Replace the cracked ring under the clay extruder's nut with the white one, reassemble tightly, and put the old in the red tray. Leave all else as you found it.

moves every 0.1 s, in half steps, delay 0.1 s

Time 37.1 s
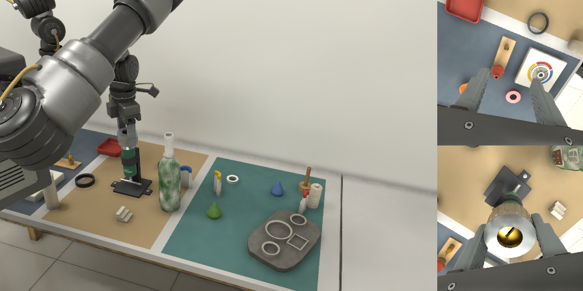C531 R440635475500600500572500431055e472523441 L386619500500600500485500401055e337519524

R500492500e492490498
R500492500e492490498
R500494500
hold
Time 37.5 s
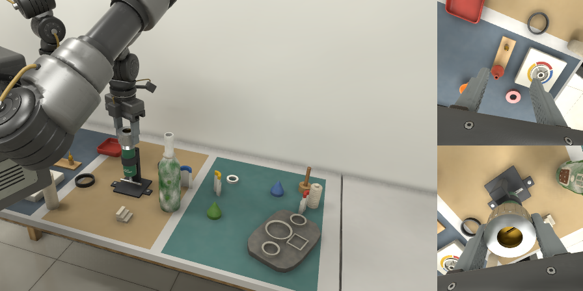C531 R440634475500600500580500441055e471522440 L386619500501600500485500401055e337519524

hold
hold
R500484498
R500468500
R502454500500502500500
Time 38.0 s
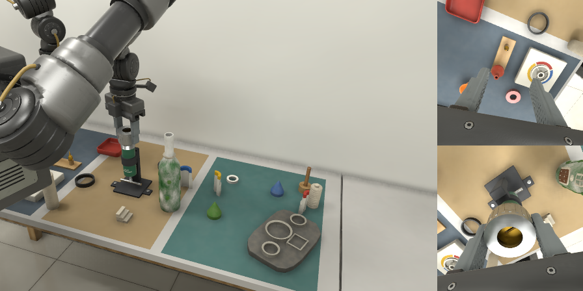C531 R440633475500600500580500440055e471521440 L386619500500600500485500401055e337519524

R507452504500506500500 L502500498
R527462516500518500500 L511500494
R549480529500532500500 L525500489
R575498541500554500500 L547502480500502502500
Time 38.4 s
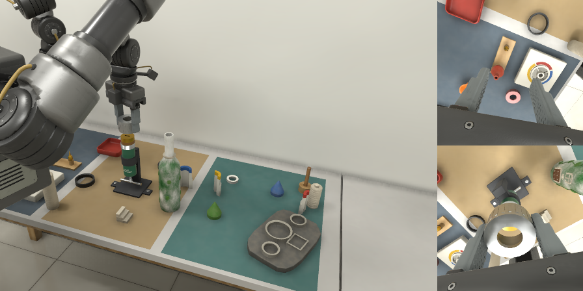C531 R443624477501600500575500434055e473516435 L387619499501600500485500401055e339519523

R591508551500572500500 L570504470
R597520552500586500500 L586506462500504500500
R592530549502594500500e544564512 L594506455500506500500e595502462
R582540545502598500500e542574515 L594506453500506500500e596502456
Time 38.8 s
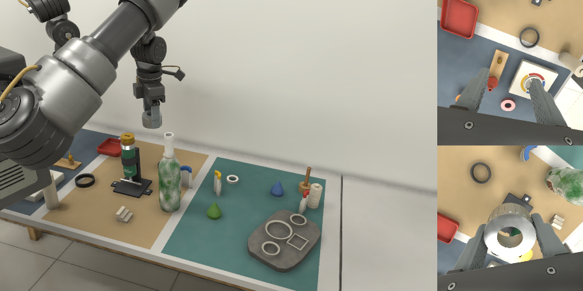C531 R461626487500600500533500405055e481525436 L402620493500600500483500401055e356520518

R575550539502600500500 L595506451500506498500e592508453
R566560533500600498500 L597508452500506498500e588514452
R559568528500598498500 L594508453e583516449
R554576524500598498500 L590510456500504500500e577518447
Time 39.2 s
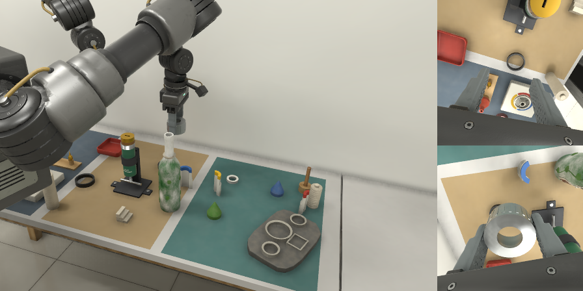C531 R474635494500600500472500404055e486537439 L419621484500600500479500402055e371521511

R551582519502598498500 L580510460500504500500e566518451
R551588519502598498500 L567512468500504498500e554518459
R553590520502596500500 L552512477
R553590522500588500500 L529516488
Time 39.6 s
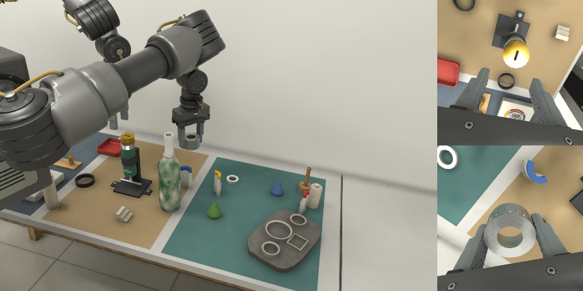C531 R485652498500600500417500445055e489554443 L436623476499600500477500403055e385525500

R549588521500576498500 L509518496
R533580516500554498500 L500512500
R516568510502536498500 L498504500
R503548505502518498500 L498500500
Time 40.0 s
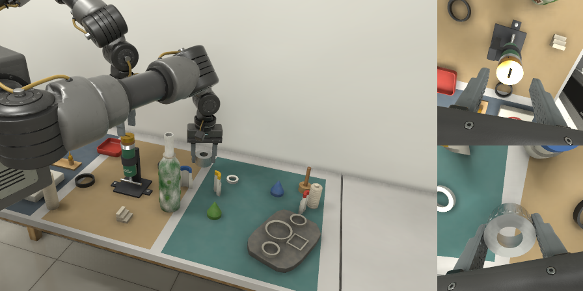C531 R495671502500600500400500498055e485576447 L440627475500600500477500403055e389528498

R500532500
R500516500
hold
R498498502
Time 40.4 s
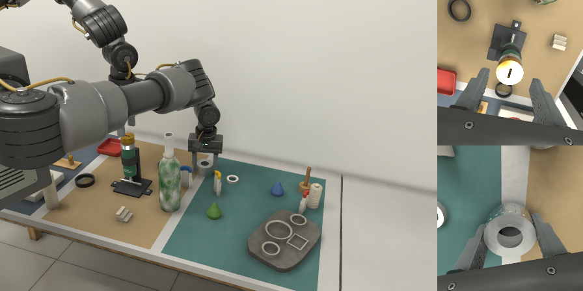C531 R496678503500600501400500503055e484580447 L440627475500600500477500403055e389528499

hold
hold
hold
L502508500
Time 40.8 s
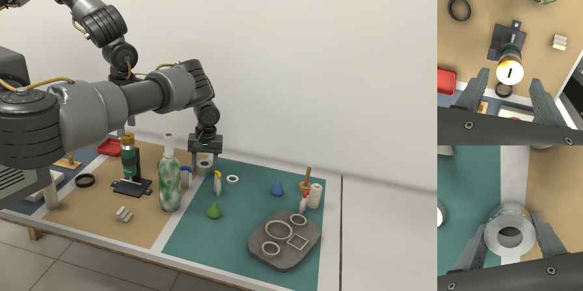C531 R495677503500600501400500503055e484580448 L440627475500600500477500403055e389528499

L502518500
L502528498
L500528500
L500524500
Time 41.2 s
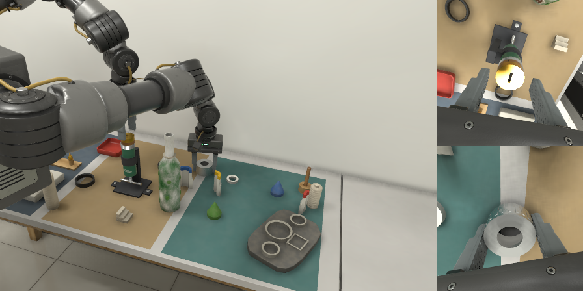C531 R495677503500600501400500503055e484580448 L440631475500600500477500403055e390532499

L500516500
L500508500
hold
hold
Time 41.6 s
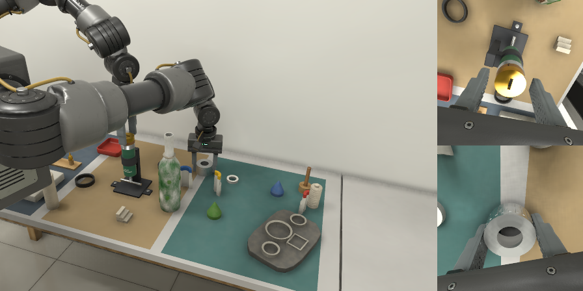C531 R495677503500600501400500503055e484579448 L440634475500600500477500403055e391533500

R500500500500500500510 L498500500500500500475
hold
hold
hold
R500498500 L500498500
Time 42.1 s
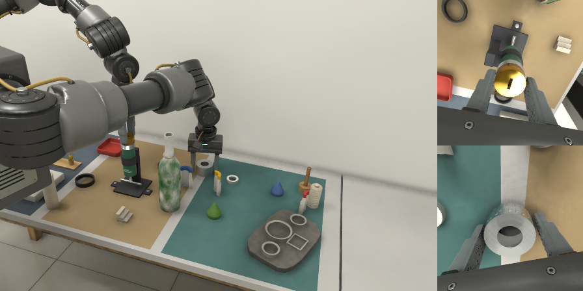C531 R496677503500600501400500503065e484580448 L440634475500600500477500403039e391533500

R500486500 L500486500
R500472500 L502474502
R500448498 L500472518500496500500
R505434495500504500500 L499478541500492500500e481484510
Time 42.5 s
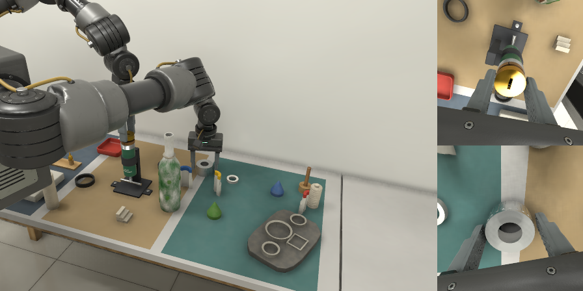C531 R496675503500600501400500503065e485578447 L440631475500600500477500403038e390532499

R523428487500514500500 L500490572500482500500e476496523
R542436477500524500500 L502502593500476500500e477508532
R565454467498532500500 L503518605500468500500e479524538
R574478463498536502500 L503534605500462500500e485536538
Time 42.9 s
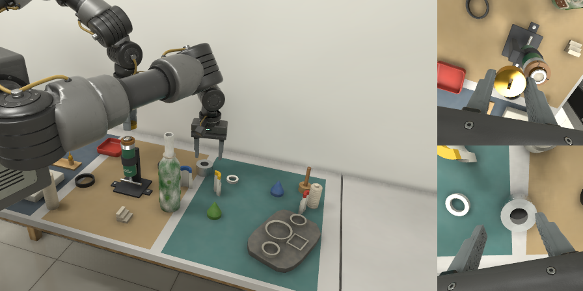C531 R501660499501600501401501515065e492567441 L440629491500600500490500401038e385532506

R576510464500538502500 L503554597500458500500
R569532466500536500500 L506570585500456500500
R555548473500528500500 L507586571502456498500
R537550482500520500500 L510592564502456498500
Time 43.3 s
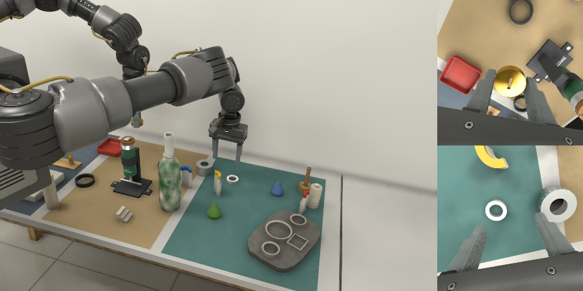C531 R516663493500600500408500539065e496572438 L441641509500600499520499402038e385545512

R516542491 L510592564502458498500
R504528499500504498500 L510590566500460500500
R500514502 L509588561500464498500e512598501
R500504500 L507588553500468498500e511604498
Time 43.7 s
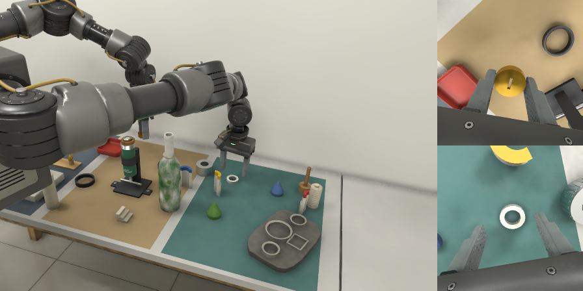C531 R519670491500600500411500545065e496577438 L442658521500600500544500410038e387559514

L503582533502476500500
L501568515502486500500
L503546503502494498500
L500530500
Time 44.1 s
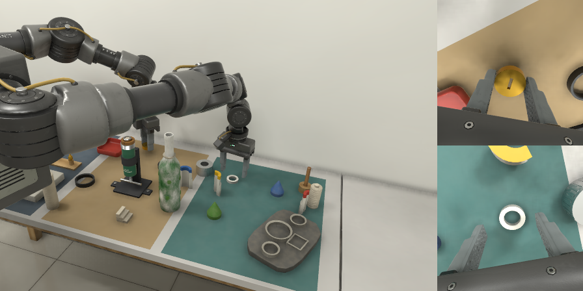C531 R520671491501600500411500545065e496577438 L443675529500600500560500420038e390578511

L500514500
hold
hold
hold
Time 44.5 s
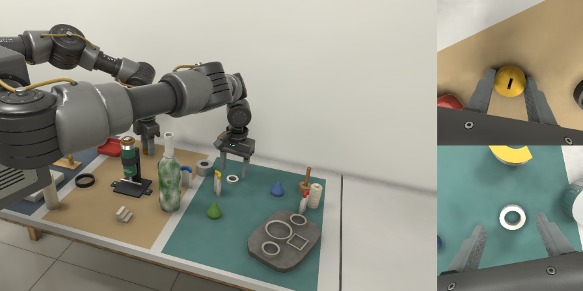C531 R520671491501600500411500545065e496577438 L443678529500600501560500420038e390580511

hold
L500500498500500500517
hold
hold
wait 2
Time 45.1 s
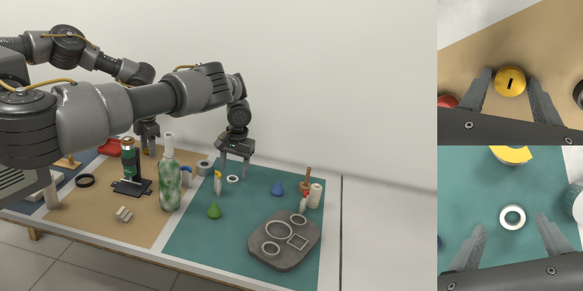C531 R520671491501600500411500545065e496577438 L443678529500600501560500420055e391580511

hold
L500498500
L500486500
L498470500
L497444495500506500500
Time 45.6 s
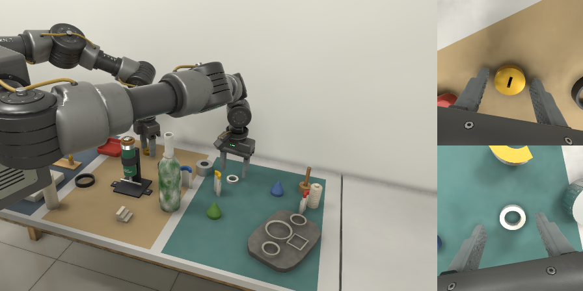C531 R520671491501600500411500545065e496577438 L443677529500600501560500420055e390579511

L497424487500512500500
L494410470500522500500
L492408451500530502500
L493406441498536502500
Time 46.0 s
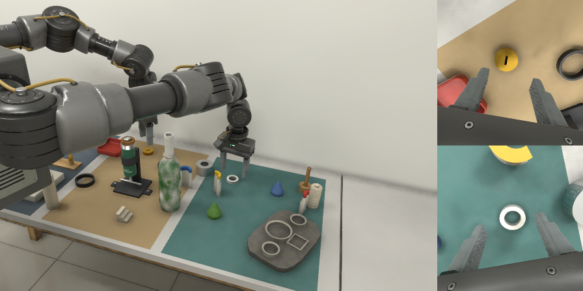C531 R519671491501600500411500545065e496577438 L442659523500600501548501412055e386564515

L495408438498538502500
L497406440500540500500e492420490
L499408438500542500500e496420483
L499414430500544502500e499426475
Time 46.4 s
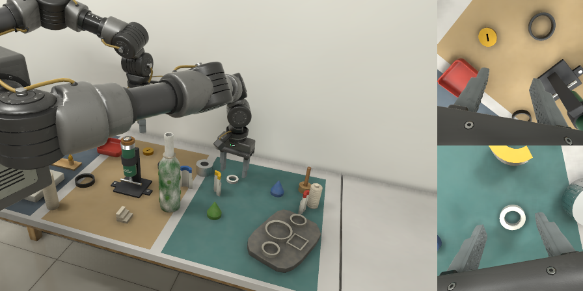C531 R519671491501600500411500545065e496577438 L442640511501600501522501402055e384548514

L500426418498544502500e504438472
L496442405500542502500e506450471
L493458400500538500500e511458470
L491474400500532500500
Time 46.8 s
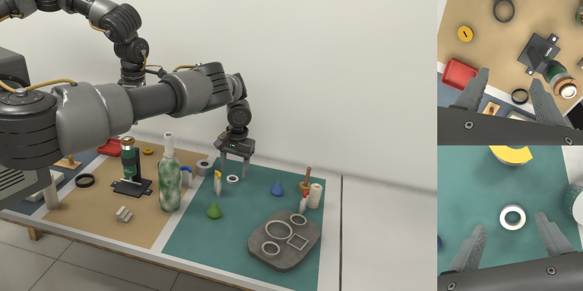C531 R519671491501600500411500545065e496577438 L442628495500600501496501400055e384539510

L492486406498526502500
L493498423498520502500
L495506441498514500500
L496514464
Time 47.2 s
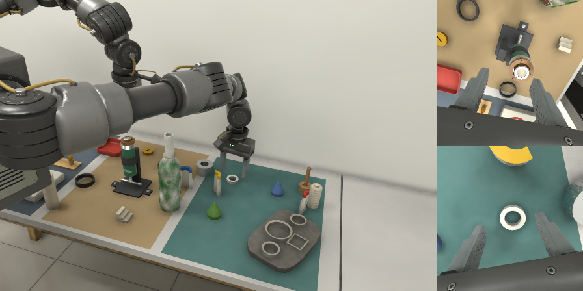C531 R520671491501600500411500545065e496577438 L440626476500600500477500403055e389535504

L497518485500502500500
L498514498
hold
hold
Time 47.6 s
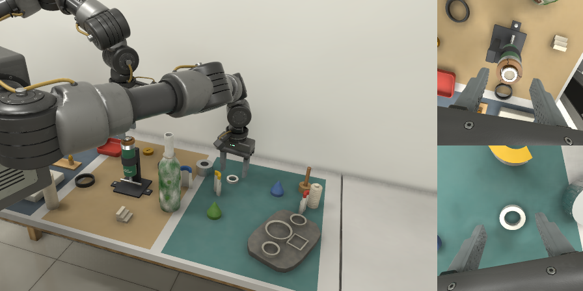C531 R519671491501600500411500545065e496577438 L440629475500600500477500403055e390537503

hold
L500508502
L500518502
L500528502
L500530502
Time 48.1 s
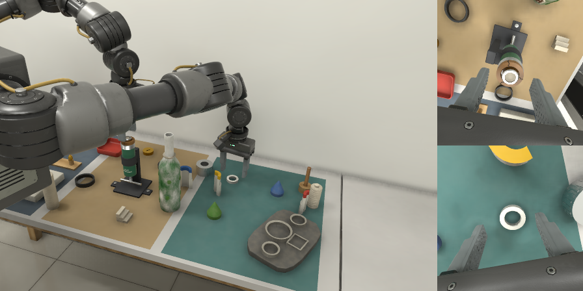C531 R519671491501600500411500545065e496577438 L440632475500600500477500403055e391540504

L500524500
L500516500
L500508500
hold
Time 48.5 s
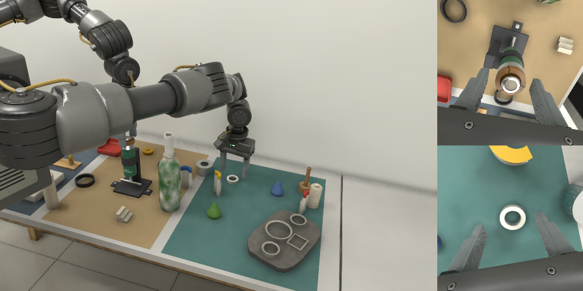C531 R520671491501600500411500545065e496577438 L440636475500600500477500403055e391542504

hold
L498500500500500500474
hold
hold
hold
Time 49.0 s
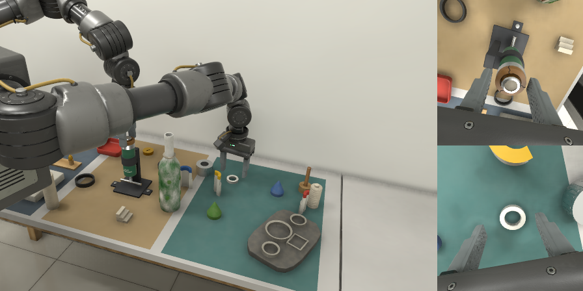C531 R519671491501600500411500545065e496577438 L440636475500600500477500403039e391542504

L500500500
hold
L500498500
L500486500
L500474502
L495468511500498500500
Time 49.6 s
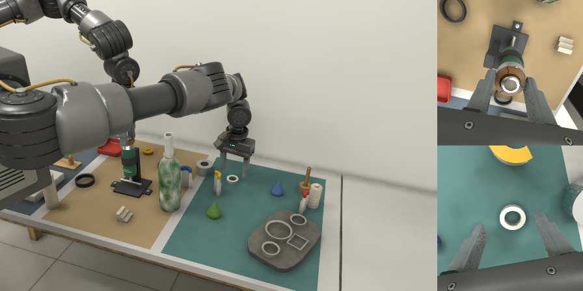C531 R520671491501600500411500545065e496577438 L440634475500600500476500403038e391541504

L488472526500496500500e479474510
L475482548500490500500
L464494570500484500500
L454506588500476500500
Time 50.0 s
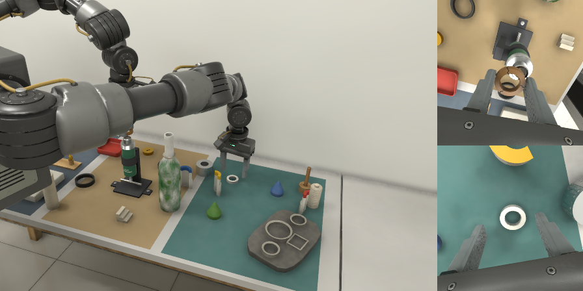C531 R520671491501600500411500545065e496577438 L437630481500600500481500402038e384537509

L450514597500470500500
L449524599500466500500
L452532596500464500500e440520550
L455546590500462500500e449532544
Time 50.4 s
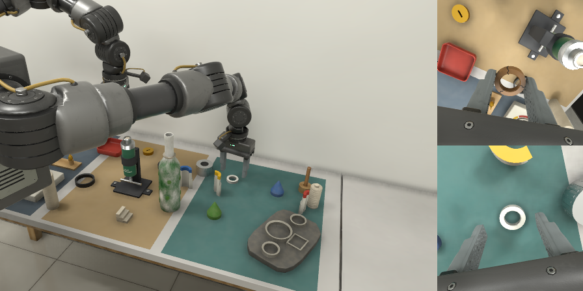C531 R519671491501600500411500545065e496577438 L427633501500600500502500400038e371541521

L461558584500462500500
L463574576500464500500
L466580570502466500500
L467578566502470500500
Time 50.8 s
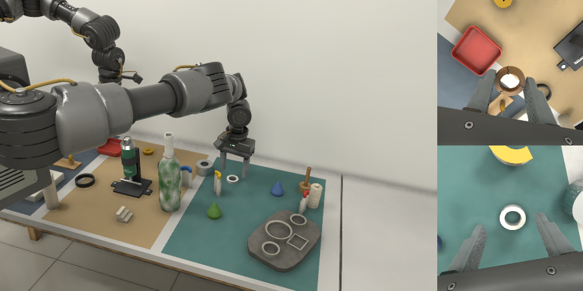C531 R519671491501600500411500545065e496577438 L418646517500600499528499404038e363552529

L468574561500474500500
L476568546500480500500e482544515
L483560529500486498500
L493544513502492498500
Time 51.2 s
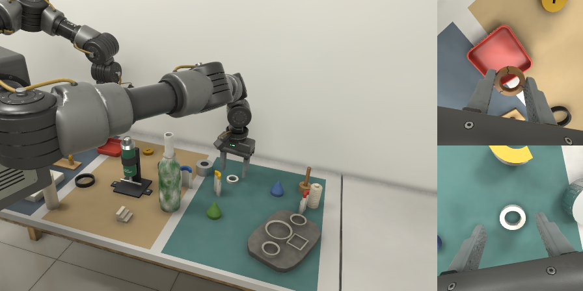C531 R519671491501600500411500545065e496577438 L413659528500600499543499410038e360560532

L497530503
hold
L500504498
hold
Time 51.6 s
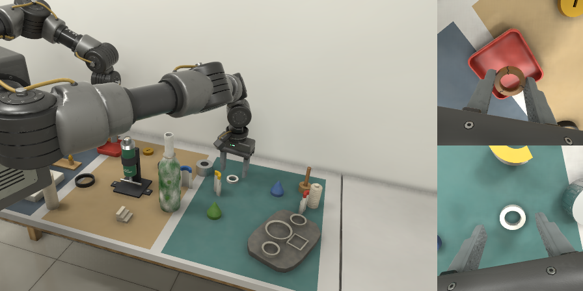C531 R520671491501600500411500545065e496577438 L412666529500600500546500411038e359565532

hold
L500506502
L497516505
L496530507
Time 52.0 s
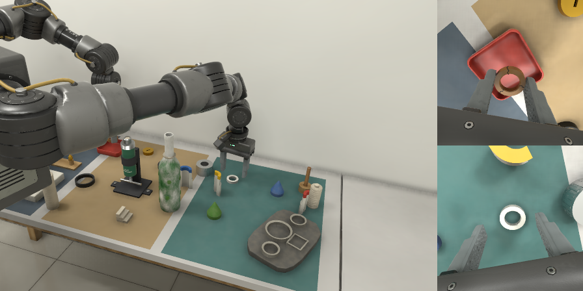C531 R519671491501600500411500545065e496577438 L412668530500600500546500411038e360566532

L497538505
L499540504
L500534500
L500524500500500500500
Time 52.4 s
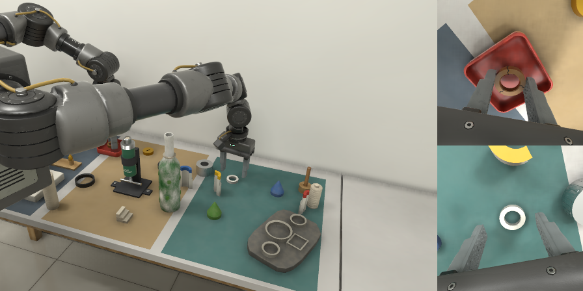C531 R519671491501600500411500545065e496577438 L412675531500600500546500411038e360570532

L500516500
L500508500
hold
hold
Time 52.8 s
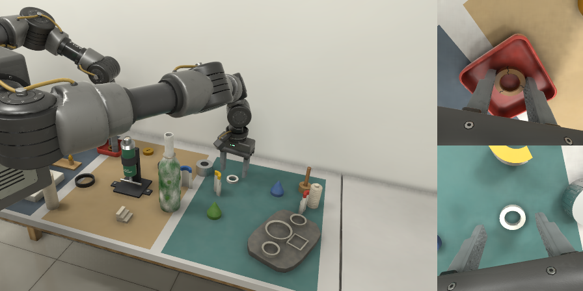C531 R519671491501600500411500545065e496577438 L412678531500600500546500411038e361573532

hold
R499508504500500500489
R498518508
R496530507
R499534504
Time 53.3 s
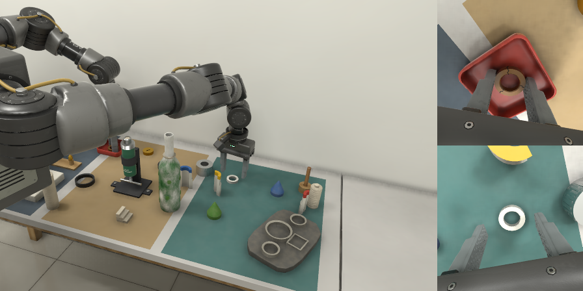C531 R519673492500600500411500545054e493580440 L412678530500600500546500411038e361573532

R500530500
R500520500
R500510500
R500504500
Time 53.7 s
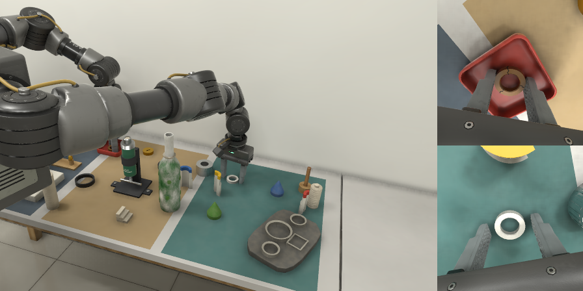C531 R519678492500600500411500545054e491584441 L412678530500600500546500411038e361573532

hold
hold
hold
R500498500500500500475 L500500500500500500510
hold
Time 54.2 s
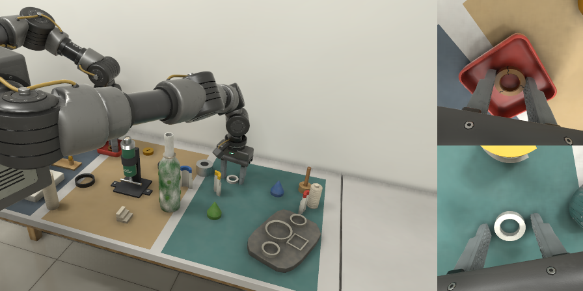C531 R519679492501600500411500545054e491584441 L412678530500600500546500411038e361573532

hold
hold
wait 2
R500492500
R500480500500498500500
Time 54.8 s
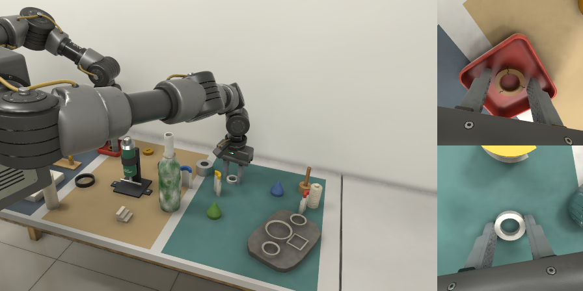C531 R519678492501600500411500545038e491584441 L412678531500600500546500411048e361574532

R490460498500486500500
R470438495500470500500
R448426495500452500500 L500492500
R428422492500434502500 L498478500
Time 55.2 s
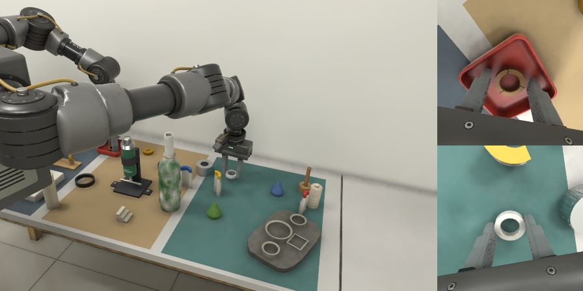C531 R517671492501600500407501536038e495577438 L412678531500600500546500411048e361574532

R416424492498420502500 L502460500
R414424489498412500500 L510442500500498500500e502456498
R419422486498404500500 L531430497500494500500e521446488
R428418484500402502500 L557426494500490500500e540450478
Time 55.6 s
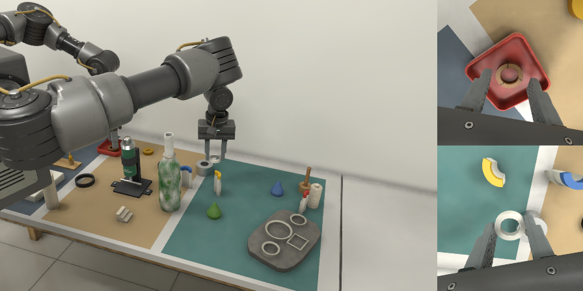C531 R499654490501600500403501477038e499556433 L413669531500600500547500412048e362565531

R433420481498400502500 L577440493500488500500
R433426479498402502500e482418488 L588462493500488500500
R427434478498400502500e477422491 L592494494500488500500
R418444474498400502500 L587524495500488500500
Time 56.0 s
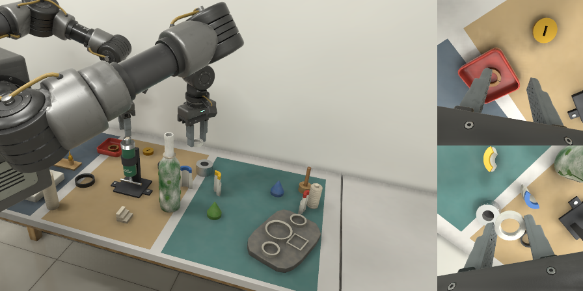C531 R487640487501600501434501425038e497544431 L426659530500600500553500415048e371562526

R410454474498402500500 L575544496500488500500
R401462474500402500500 L556550498
R397470475500406500500 L533546501502496500500
R389478473498410502500 L512536503
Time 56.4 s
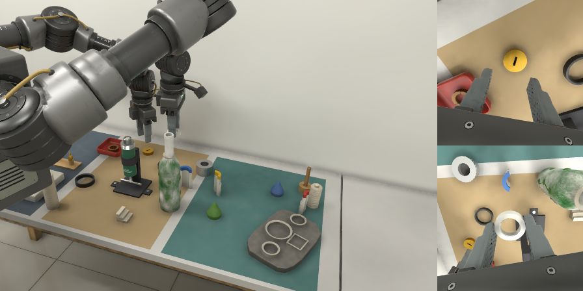C531 R467629480501600501506501400038e490529431 L442666529500600499559500419048e389572513

R393484476498420502500 L502522502
R402490480498436500500
R418498484500450500500e454482525
R436506486500466502500
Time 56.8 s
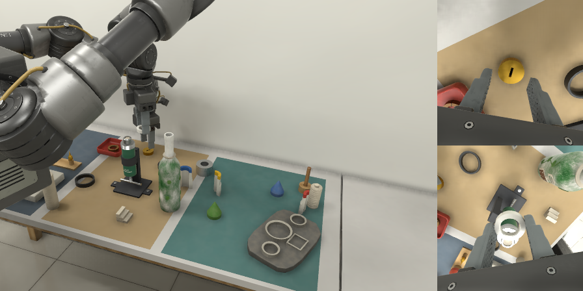C531 R446626476501600500555500417038e480524436 L443670529500600500560500420048e390575512

R461514491500480502500 L500500500
R482520496
R496520499
hold
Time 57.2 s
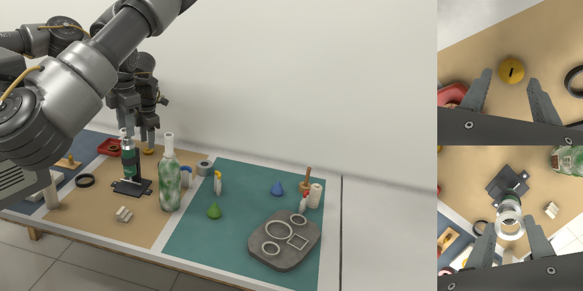C531 R439629474500600500565500424038e478525439 L443670529500600500560500420048e389575512

hold
hold
hold
R502504502
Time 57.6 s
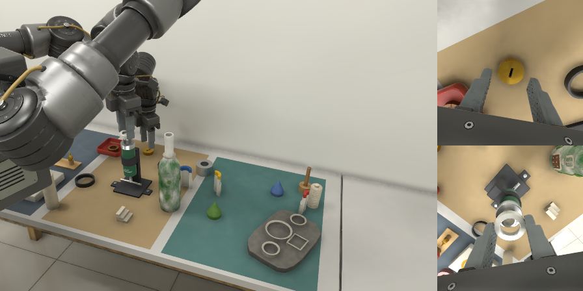C531 R439630474500600500565500424038e478526439 L443670529500600500560500420048e389575512

R501508504
R502512502
R500512502
R500512500
